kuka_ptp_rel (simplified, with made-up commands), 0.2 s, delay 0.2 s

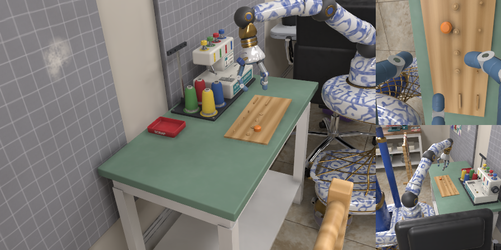R joints -54 48 -5 45 18 92 82, 372 493 917, -23 9 -97, 82 -52 -24, 72, tips 0 -44 147, 38 23 147, -38 22 147. Torso joints 381. Base. Camera -96 1639 1470, 50 -71 -50, -85 -53 -10

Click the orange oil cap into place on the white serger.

PTP_REL {A1 -3.58, A2 1.94, A3 -0.94, A4 2.89, A5 -3.11, A6 -6.09, A7 0.03}
GRIP(72.0)
